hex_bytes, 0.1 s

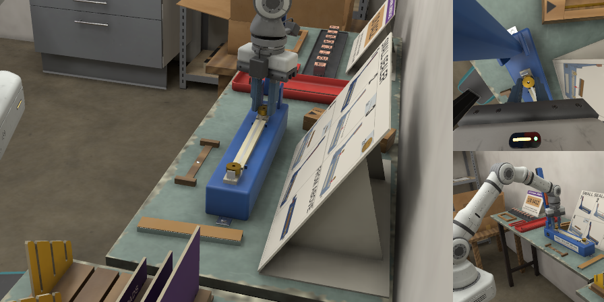R 95 507 1136, 0 100 0, 85 0 -52, 24. Base. Camera 592, 2 47 88, 100 -4 0

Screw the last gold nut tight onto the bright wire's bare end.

80080080080480684DFF7800800800
